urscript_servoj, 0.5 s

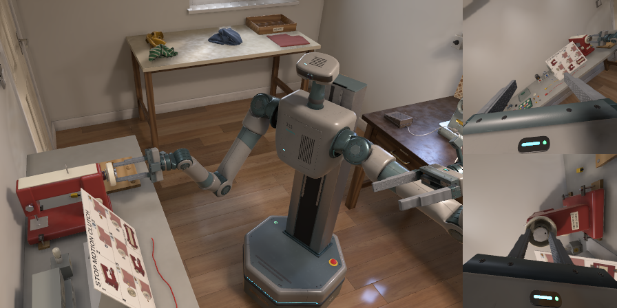R joints 29 7 2 117 -21 -60 128, 760 -383 207, 92 -39 1, 15 34 -93, 49. L joints 36 80 28 103 -67 77 -32, 488 509 513, 81 -55 -22, -59 -70 -40, 128. Torso joints 584. Base. Camera 1283 722 1149, -58 -56 -59, -71 71 3
servoj([0.5110, 0.1141, 0.0278, 2.0448, -0.3736, -1.0400, 2.2406]) # right
rq_move(158) # right
servoj([0.6269, 1.3932, 0.4813, 1.7949, -1.1612, 1.3494, -0.5517]) # left
rq_move(0) # left
set_torso([0.584])
set_base([0.000, 0.000, 0.0000])

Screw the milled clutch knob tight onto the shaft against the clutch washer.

servoj([0.5836, 0.5423, -0.3842, 2.0450, -0.3933, -1.2269, 1.5249]) # right
servoj([0.6271, 1.3935, 0.4809, 1.7926, -1.1608, 1.3501, -0.5531]) # left
